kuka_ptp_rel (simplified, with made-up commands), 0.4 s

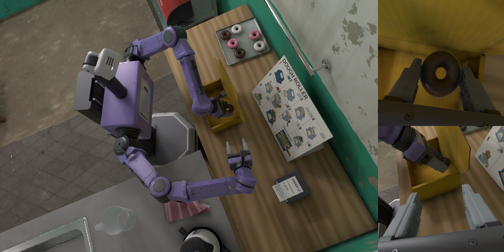R joints 111 49 66 61 132 110 -126, 574 -241 208, -15 87 -47, 99 17 0, 60. L joints 124 1 62 92 65 89 83, 534 -28 92, 52 21 -83, 38 -93 0, 56. Torso joints 636. Base. Camera 588 -538 1410, -18 30 -94, 98 2 -18

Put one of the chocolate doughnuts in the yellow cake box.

R: PTP_REL {A1 0.10, A2 0.17, A3 0.01, A4 0.28, A5 0.01, A6 -0.15, A7 0.13}
L: PTP_REL {A1 -4.79, A2 -1.15, A3 -2.44, A4 0.19, A5 -3.85, A6 -3.15, A7 5.08}
L: GRIP(55.0)
